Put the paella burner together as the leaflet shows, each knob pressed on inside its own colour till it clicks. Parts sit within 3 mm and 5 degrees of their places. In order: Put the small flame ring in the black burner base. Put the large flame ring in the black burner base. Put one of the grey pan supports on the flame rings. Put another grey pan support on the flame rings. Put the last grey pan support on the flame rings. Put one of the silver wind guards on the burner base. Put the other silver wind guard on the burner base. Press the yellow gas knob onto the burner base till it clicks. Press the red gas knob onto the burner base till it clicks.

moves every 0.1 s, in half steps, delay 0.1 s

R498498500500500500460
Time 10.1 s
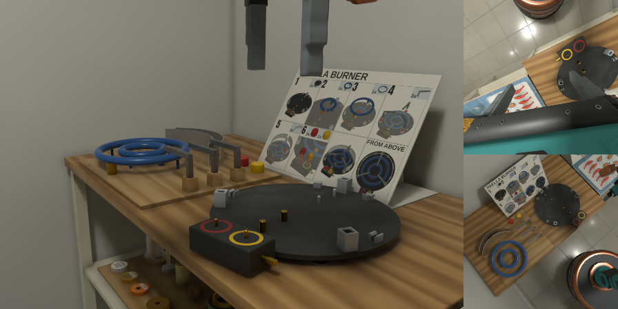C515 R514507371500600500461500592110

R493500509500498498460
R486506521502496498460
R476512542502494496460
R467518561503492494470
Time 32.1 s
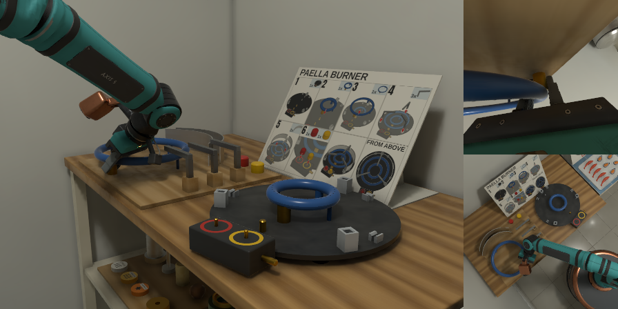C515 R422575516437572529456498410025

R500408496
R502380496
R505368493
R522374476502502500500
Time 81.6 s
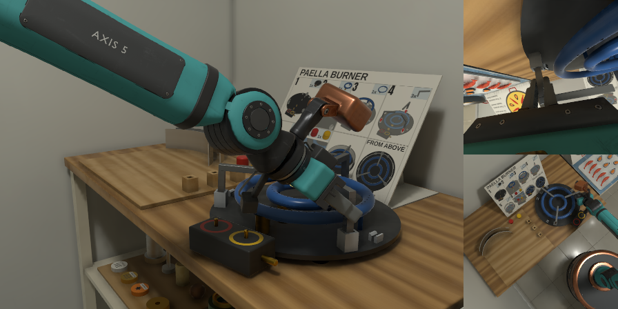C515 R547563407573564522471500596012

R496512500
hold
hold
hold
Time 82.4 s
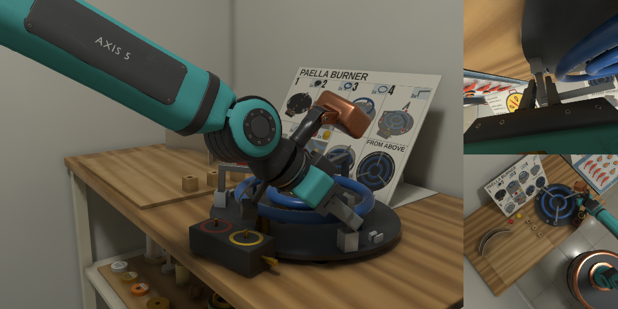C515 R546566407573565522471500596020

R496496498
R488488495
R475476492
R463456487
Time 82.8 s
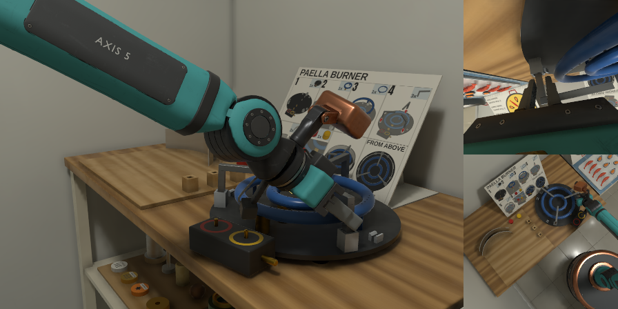C515 R546566407573565522471500596020

R455436488
R456420504500502500500
R462414529500506500500
R464432564498512502500
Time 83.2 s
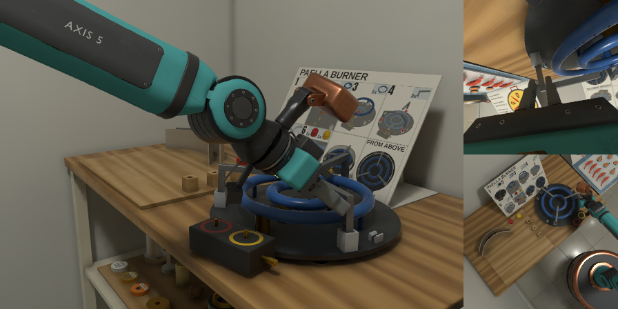C515 R540558405573565522471500596020

R460460592498516504500
R454482615498518504500
R449492627498520504500
R446496631498520504500
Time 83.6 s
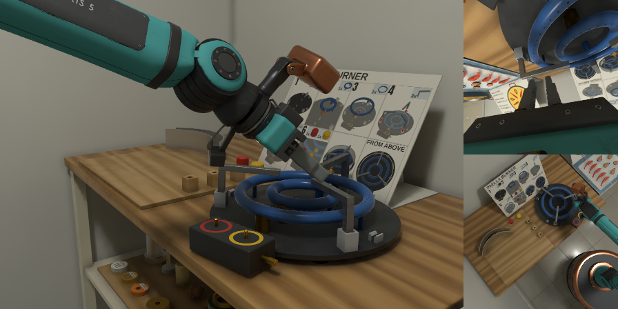C515 R534550418573567516478500598020

R446498635501522506500
R446496635501522506500
R444498636501522506500
R444498636501522506500
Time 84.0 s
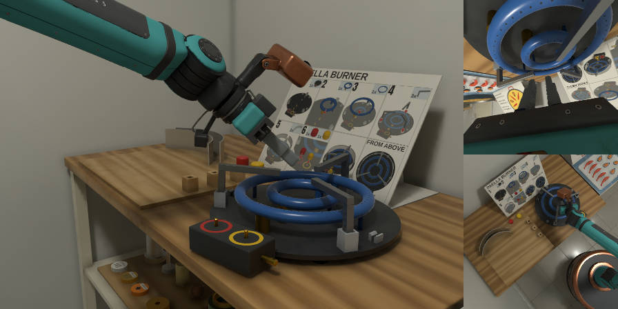C515 R525549442572569506491500600020

R444498636501520506500
R444498636501520506500
R444498636501520506500
R444500634501522506500
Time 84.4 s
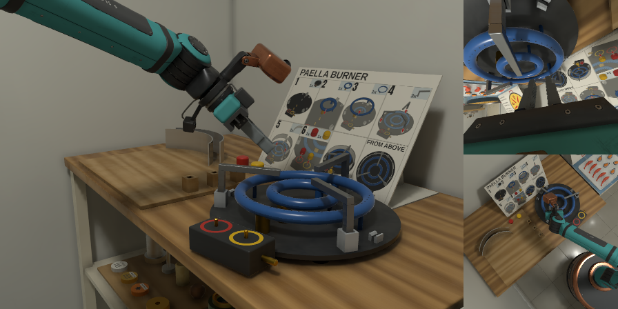C515 R516549463570571498503500600020

R444500634501522506500
R444500634501522506500
R444498636501522506500
R444498636503520506500
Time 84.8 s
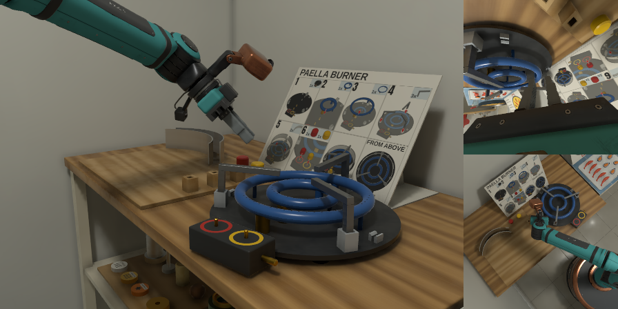C515 R508550485567573490515500599020

R444498636503520506500
R444498634503522506500
R444498634503522506500
R444498634503522506500
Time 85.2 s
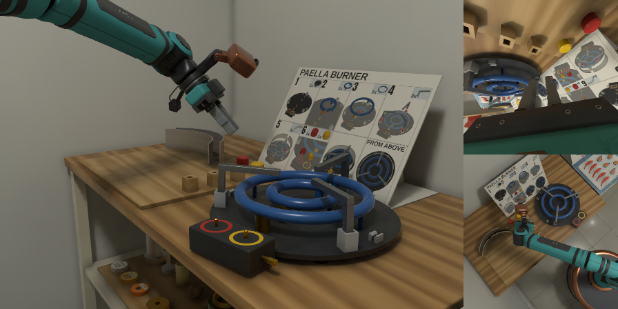C515 R500550504564575484525500597020

R444498634503520506500
R444498636503520506500
R442500636503522506500
R444500636503522506500
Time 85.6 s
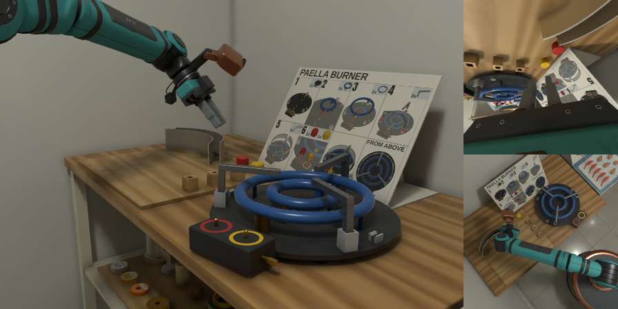C515 R491550529558578476538500593020

R442500634503522506500
R444498634503522506500
R444498634503522506500
R447500629502520504500
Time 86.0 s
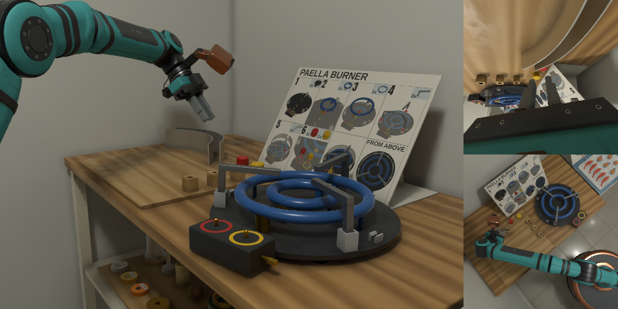C515 R483550548553580471548500588020

R449502623502518504500
R455514604502516504500
R465532581502514504500
R477544552
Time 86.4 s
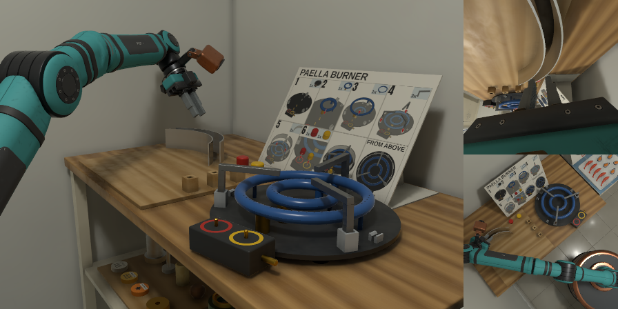C515 R474551570547582467558500582020

R486546527
R495534509
R498520500
hold
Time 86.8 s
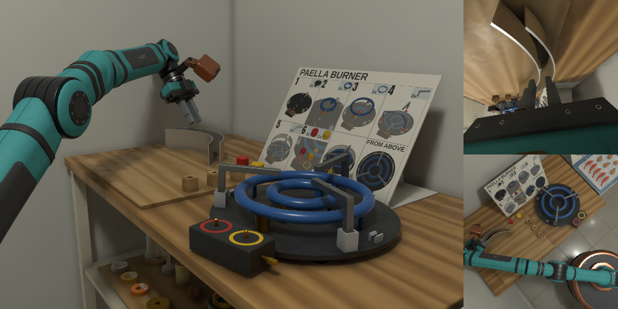C515 R472558576546582466560500580020

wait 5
R500496496
hold
hold
R500496496
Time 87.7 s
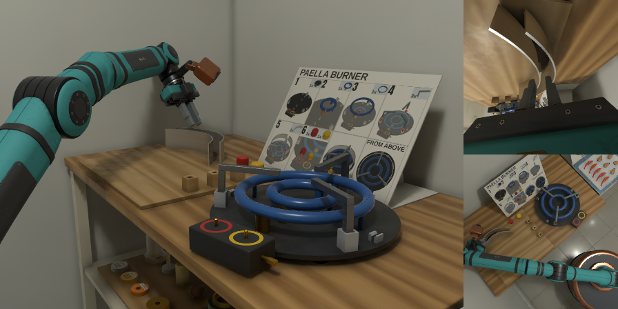C515 R472559576546582466560500580020

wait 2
R498508496500500500496
R495522494
R495536494
R498544496
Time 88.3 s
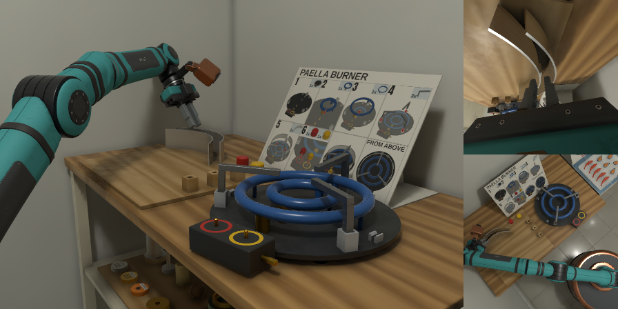C515 R472561575546582466560500580016

R498540496
R498534498
R498522496
hold
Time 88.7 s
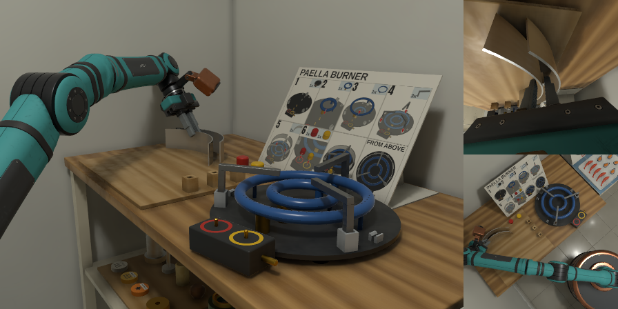C515 R472568575546582465560500580016

hold
R500498498
hold
hold
R500496498500500500484
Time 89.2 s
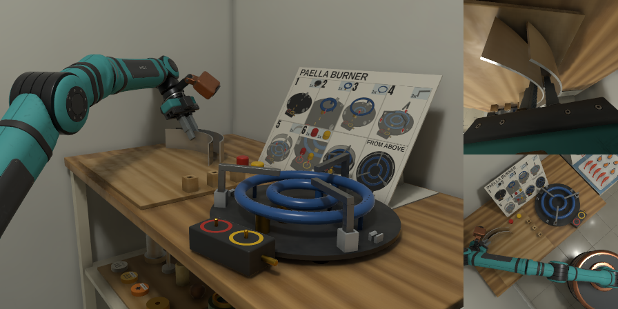C515 R472569575546582466560500580016

hold
hold
hold
hold
hold
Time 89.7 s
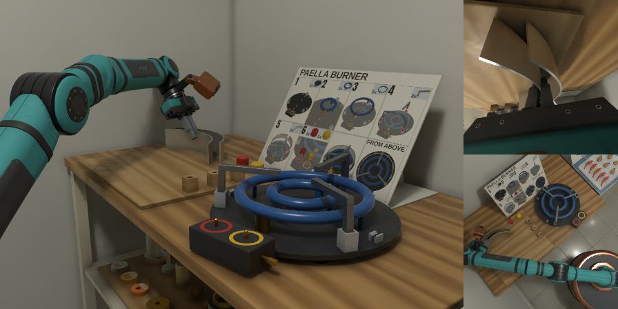C515 R472569575546582465560500580003

R498480496
R498462496
R498434496
R500412496
R503392490500498498500
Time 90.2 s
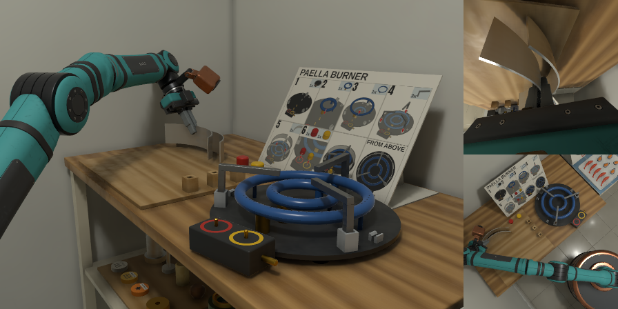C515 R472564575546582466560500580003

R508382479500494498500
R518398456500486498500
R528424433500478500500
R536450410500470500500
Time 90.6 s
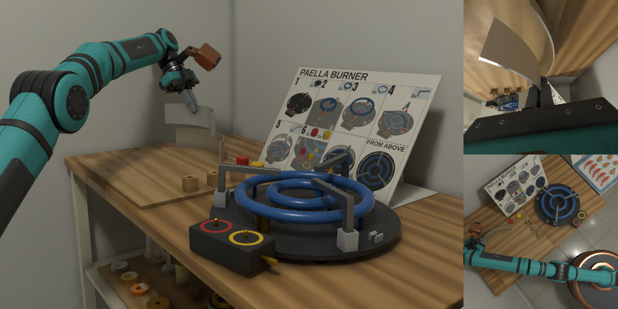C515 R474547572547582468557500583003

R543472394502462500500
R546484383502458500500
R549492375502454500500
R551496371500454500500
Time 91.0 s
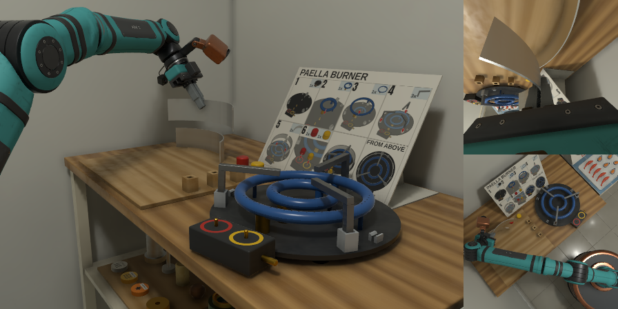C515 R482543553553582480536500593003

R550498369500454500500
R552496369500454500500
R550496369500454500500
R552496369500454500500
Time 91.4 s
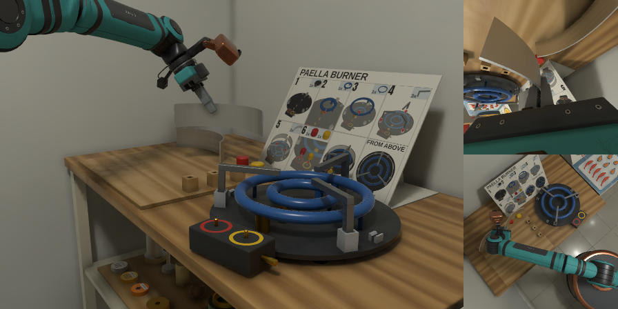C515 R490543533557582494511500599003

R550496369500454498500
R550496369502454498500
R548496369502454500500
R550494369500454500500
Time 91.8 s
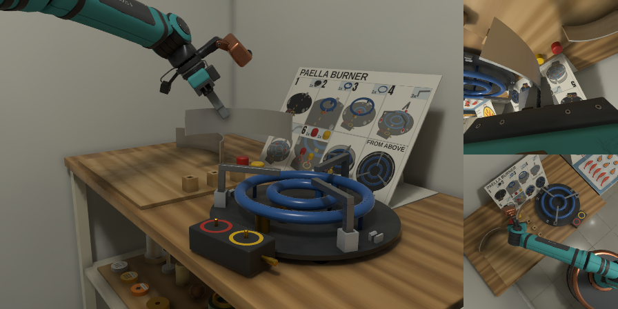C515 R497543515557582507488500599003

R550496369500454500500
R551496371500454498500
R548498369500454498500
R545510375500456498500
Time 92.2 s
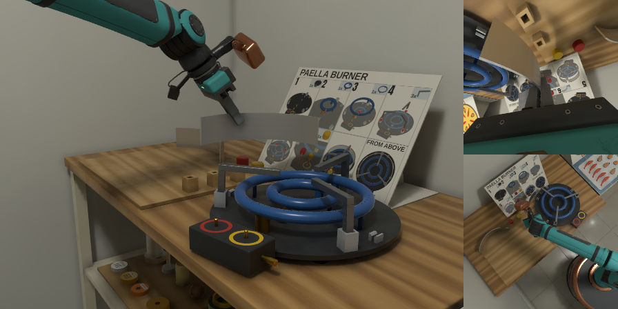C515 R506544493552582523460500592003

R538536392500462500500
R531562417500470500500
R519578448
R510578473
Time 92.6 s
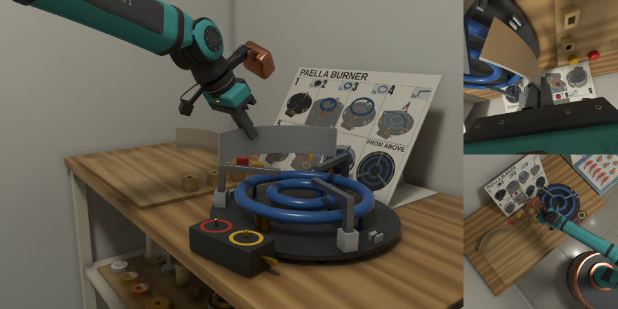C515 R511550479547582532444500583003

R501566488
R499546494
R498526496
hold
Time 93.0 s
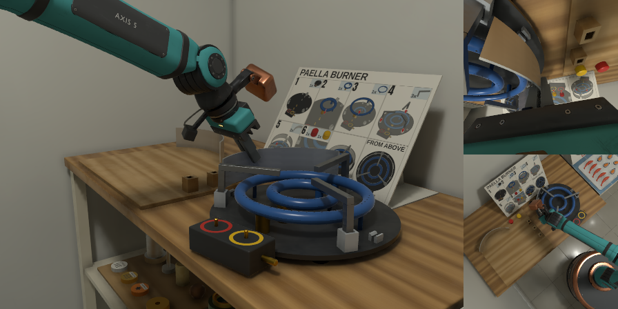C515 R512561477547582533443500582003

hold
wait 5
R500496498502500498500
hold
hold
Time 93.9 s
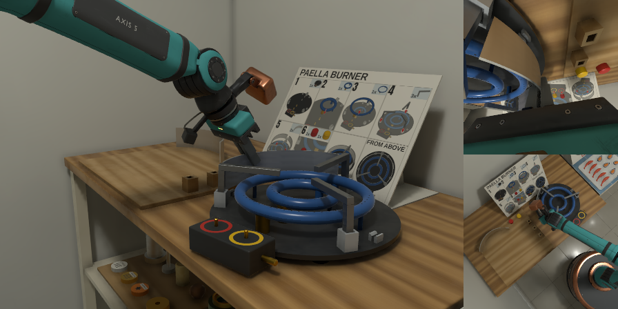C515 R512562477547582533443500582003

hold
hold
R500500498
R500504498
R500510498500498500500
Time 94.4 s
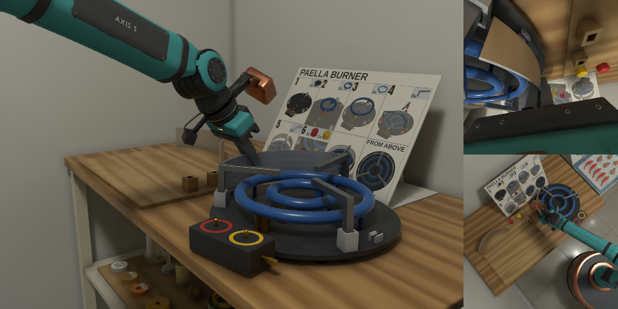C515 R512562477547582533443500582003

R500512498
R500512498
R500512498
R500512498
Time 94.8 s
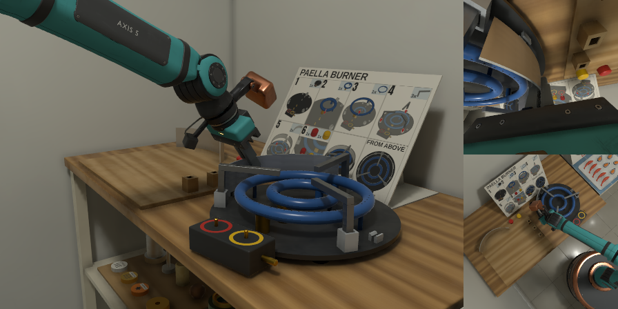C515 R512564477547582533442500582003

R500512498
R500510498498500498500
R500506498
hold
